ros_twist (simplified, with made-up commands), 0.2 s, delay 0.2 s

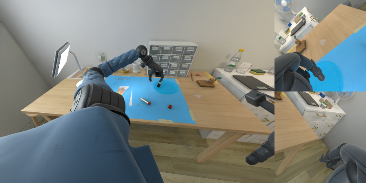R 496 63 205, 0 0 -100, 100 0 0, 96, tips 17 -13 122, 29 106 124, 6 107 125, -13 41 67. L 457 586 126, 5 7 -100, -95 31 -2, 34, tips 17 -11 124, 26 -79 125, 6 -44 75, -13 -40 67. Camera 151 84 473, 24 74 -62, 95 -31 0

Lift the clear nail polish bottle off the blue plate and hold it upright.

right_twist: {linear: {x: 0.000, y: 0.000, z: 0.000}, angular: {x: 0.00, y: 0.00, z: 0.00}}
right_gripper: {position: 0.096}
right_thumb: {thumb_x: 0.000, thumb_y: 0.000, thumb_z: 0.000}
right_index: {index_x: 0.000, index_y: 0.000, index_z: 0.000}
right_middle: {middle_x: 0.000, middle_y: 0.000, middle_z: 0.000}
right_ring: {ring_x: 0.000, ring_y: 0.000, ring_z: 0.000}
left_twist: {linear: {x: 0.135, y: 0.119, z: -0.090}, angular: {x: 0.12, y: -0.03, z: -0.34}}
left_gripper: {position: 0.031}
left_thumb: {thumb_x: 0.000, thumb_y: 0.000, thumb_z: 0.000}
left_index: {index_x: -0.002, index_y: 0.014, index_z: 0.000}
left_middle: {middle_x: 0.000, middle_y: 0.000, middle_z: 0.000}
left_ring: {ring_x: 0.000, ring_y: 0.000, ring_z: 0.000}
